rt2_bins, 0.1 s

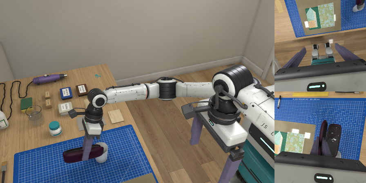R 676 -352 155, 33 23 -91, 3 -97 -23, 12. L 373 -12 434, 0 0 -100, 0 -100 0, 128. Camera 687 295 985, -27 -73 -63, -94 34 1

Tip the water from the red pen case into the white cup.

0 128 128 128 128 128 128 255 128 128 128 128 128 128 0
